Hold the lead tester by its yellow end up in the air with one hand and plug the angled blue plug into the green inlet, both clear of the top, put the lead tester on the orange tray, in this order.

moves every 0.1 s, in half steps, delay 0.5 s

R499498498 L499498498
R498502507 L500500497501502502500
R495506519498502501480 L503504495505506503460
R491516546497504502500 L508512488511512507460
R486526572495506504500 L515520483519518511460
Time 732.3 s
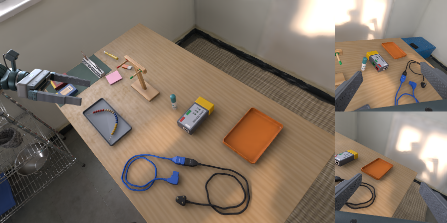C557 R537638240534538586594490467128e521691151 L411626352591542500520458411128e284650338

R481536597494508505500 L519526479524524514460
R478544613493510508500e522492585 L521530475528530519468
R475546620492510509500e519498607 L523532474529532520500
R473548624492510509500e512504624 L523532474529534520500
R472546625491510507500e513492615 L524534473531532519500
R470546626491510507500e511488609 L523534474531532519500
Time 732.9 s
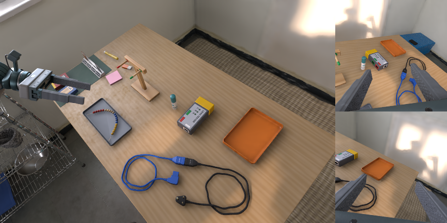C557 R536641247536540585593491465108e523690156 L412629351589546497515465408071e288651340

R470546626491510507500e512476601 L523534474531532519500
R472548625492510509500e506480603 L523532474532534521500
R472546625492510509500e503476600 L522532477530534522500
R470548626492510509500e500474600 L522532477530534522500
R470546626492510509500e499466598 L522532477529532520500
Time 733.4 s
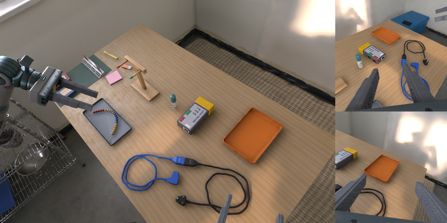C557 R532651272539547579591494459108e526688177 L417635346580558489498485401054e300651345

R468548626491510507500e501458597 L521534475531532519500
R468546626492510509500e496456598 L522532477531532519500
R466546624493510508500e492452599 L522532477532532521500
R468546623492510509500e489448598 L524532478532532521500
R468548623492510509500e479454602 L522532480532532521500
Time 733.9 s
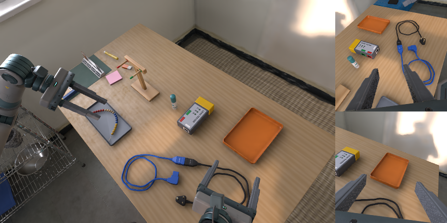C557 R526660297542554573588496453108e527683198 L422642342568572486476504403054e313649350

R466546624492510509500e473452604 L522532480531534519500
R466546624491510507500e463456607 L522532480529534520500e560478508
R465546626491510507500e451460608 L522530480529534520500e553466512
R464546624492510509500e448456608 L522530480531532519500e552460504
R462546622492510509500e440454607 L522530480532532521500e550460508
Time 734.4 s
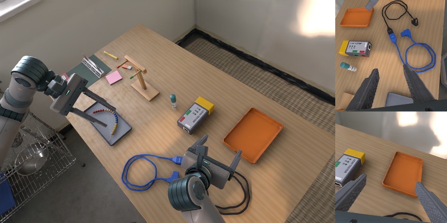C557 R520670322543561566584498446108e526673217 L427649338555583488454518413054e325646353

R462544622492510509500e437444607 L522530483532532521500e549456504
R463542620492510509500e424452607 L523528481529532520500e545450502
R464540616493510508500e420448602 L520526484528530519500e542446502
R469532596495508507500e426452587 L519522485524526514500e536454500
R476524576497506505500e437460568 L513516487520520512500
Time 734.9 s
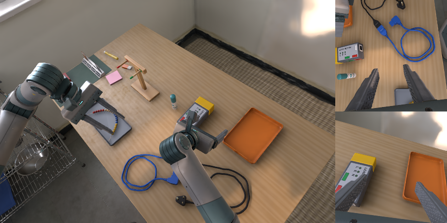C557 R514680347544568559580499440108e517665239 L431656334541591495432527431054e336640355

R483514547498504504500e454478545 L508510491513514507500
R492506525 L505504493
hold
hold
R499498498
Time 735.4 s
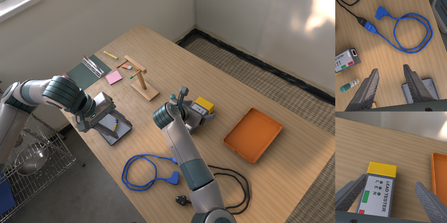C557 R508688368545573552576499435108e505656255 L435662332530595505418528450054e343632355

hold
hold
hold
hold
R499496496 L501496494
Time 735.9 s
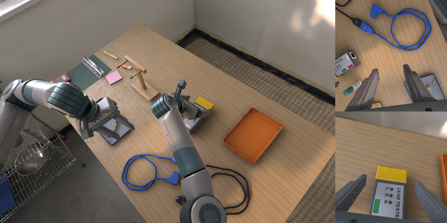C557 R506690374544574550575500434108e500653260 L436663331527596509414528457054e346629355

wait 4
R506506501
R511518507
R520536515
R526550526
R530558527e475508517
R531556529e475498520
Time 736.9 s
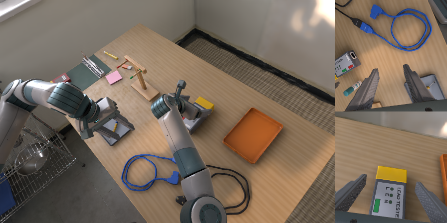C557 R506690374544574550575500434108e500653260 L436663331527596509414528457054e346629355

R527546524e477496519
R522534518
R514522512501500502500
R511514507
hold
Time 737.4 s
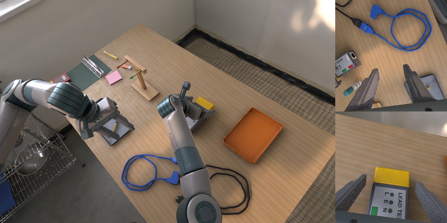C557 R510698379544575550575500434108e497655261 L436663331527596509414528457054e346629355

hold
hold
hold
R500498497500500500460
R500498497500500500460
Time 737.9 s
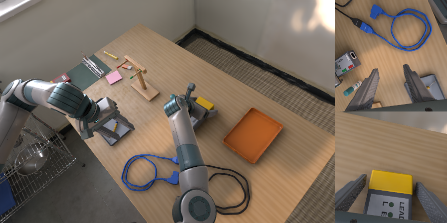C557 R513705382544575550575500434108e494655264 L436663331527596509414528457054e346629355

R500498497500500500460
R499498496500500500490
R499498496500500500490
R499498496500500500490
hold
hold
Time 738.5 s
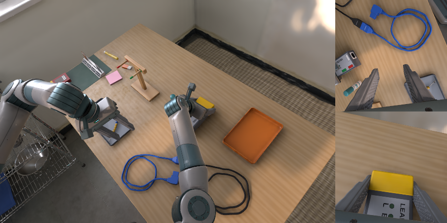C557 R514705383544575550575500434082e494655264 L436663331527596509414528457054e346629355

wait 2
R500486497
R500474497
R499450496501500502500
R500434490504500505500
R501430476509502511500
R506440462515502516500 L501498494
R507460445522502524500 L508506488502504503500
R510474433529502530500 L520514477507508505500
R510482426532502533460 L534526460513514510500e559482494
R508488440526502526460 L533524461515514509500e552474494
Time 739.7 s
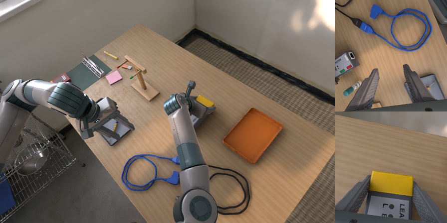C557 R513698382543574551575502434083e497651262 L436663331527596509414528457054e346629355

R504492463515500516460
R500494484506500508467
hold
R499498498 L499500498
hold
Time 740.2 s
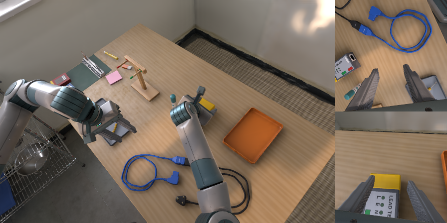C557 R515691371532571562572525435048e514658245 L440666327524596512411527462054e353627354

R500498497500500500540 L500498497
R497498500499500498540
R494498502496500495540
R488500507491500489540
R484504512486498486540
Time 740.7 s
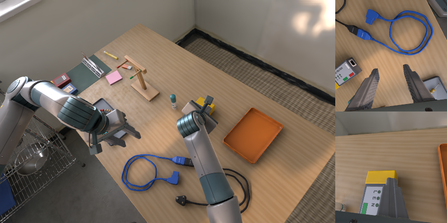C557 R515691369528570565570532436000e515660243 L441667325523596514410527466054e354626354

R480504516483498483529
R478504517482498481500
R478504517481498479500
R478504517481498479500
R479506519482498481500
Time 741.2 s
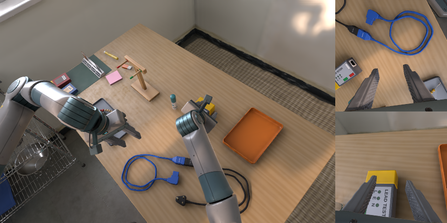C557 R515691369530571564571528435089e513658246 L441667325523596514410527466054e354626354

R486514521483500483500
R499530524489500486500
R514548530
R525556531
R527554530
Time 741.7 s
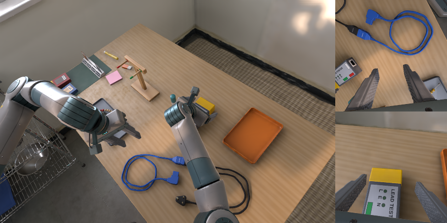C557 R510692373539574555575510434107e505653255 L441667325523596514410527466054e354626354

R522540521
R514526514
R508514507
hold
hold
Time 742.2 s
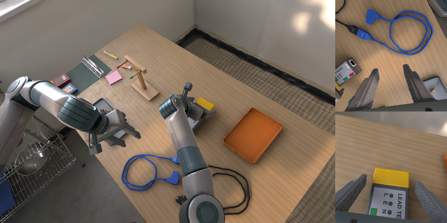C557 R511699378544575550575500434107e498653261 L441667325523596514410527466054e354626354

hold
R500498497500500500460
R500498497500500500460
R500498497500500500460
R500496497500500500460
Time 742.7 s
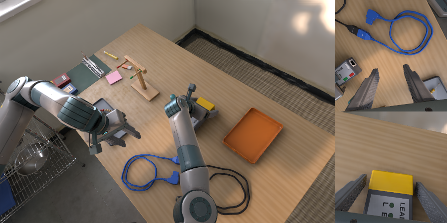C557 R514705382544574550575500434107e495655263 L441667325523596514410527466054e354626354

R500496497500500500490
R500496497500500500490
R500496497500500500490
hold
hold
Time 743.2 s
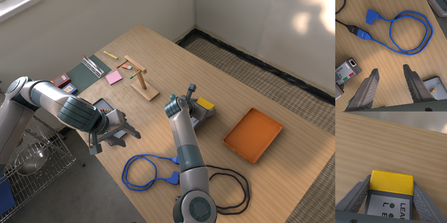C557 R514705382544574550575500434082e495655263 L441667325523596514410527466054e354626354

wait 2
R499486498
R499472496
R498450494501500502500
R500436490504500505500
R501432476509500511500
R506440462514502517500
R506454447523502525500
R507470433528502532500 L502498496
R508478424530502535500 L505502491503502500500
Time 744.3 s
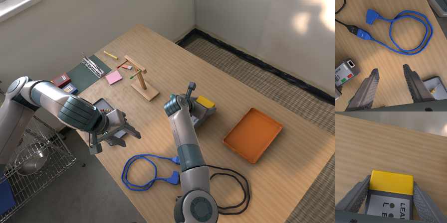C557 R514700382544574551575501434082e496653263 L441667325523596514410527466054e354626354

R509480421532502536500 L510508484505504503500
R509478421534502537500 L525522467512512508500e554494490
R509478421534502537500 L540534450517518512500e580474482
R509478421536502538500 L557548434524526517500e614470470
R510478420536502538500 L566556422528530519500e636474458
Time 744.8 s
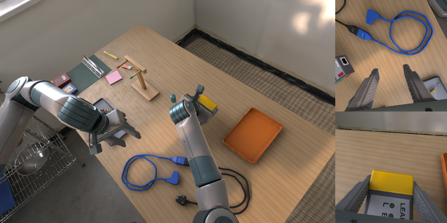C557 R515692372533572561572522435082e511657249 L441667325523596514410527466054e355626354

R510478420536502538500 L572560414531534519500e647460444
R509478421534502537500 L574562413532534521500e653464432
R509478421534502537500 L575562414533534519500e654472420
R509478421534502537500 L574562413532534521500e651466407
R509482421534502537500 L572560417531534519500e640476403
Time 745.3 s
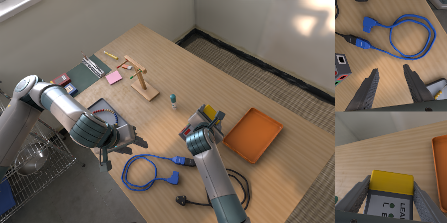C557 R517688357517562577562554443082e524668225 L450674316517596523404522481054e371622350

R509484421533502535500 L567556421529532517500e628488400
R508486430531502532500 L554544436524526514500
R505488442524502527500 L539534453516520510500
R503490459518500519500 L522520473509512505500
hold
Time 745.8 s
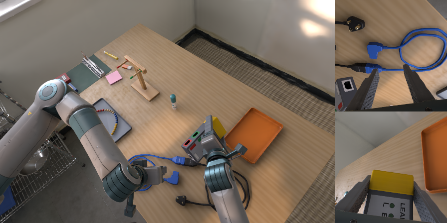C557 R519685343506546588546577456082e528677206 L464686300511592539401510505054e396616338

R498496488505500506500 L502502496
hold
hold
hold
hold
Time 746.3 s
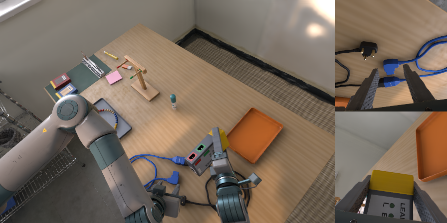C557 R521683331500530595529591472082e528685185 L473694290510586549402500521054e416615322

hold
hold
R494496499 L494498499
R493496501 L493498501
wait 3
R497496500
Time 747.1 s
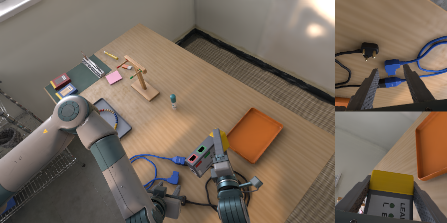C557 R521683330500529596528592472082e528686184 L473694290511586549402500521054e416615321

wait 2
L499506506
L499516511
L502530522
L503542529
L504544530497498500500
L500540526
L501528517
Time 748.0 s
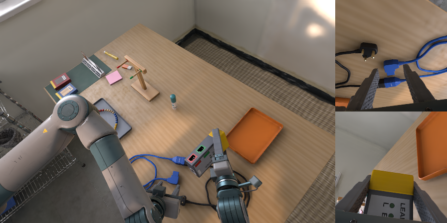C557 R521683331499529596528592472082e527686185 L473695290511586549402500521054e416616322

L499518511
L499510506
hold
hold
L497498500
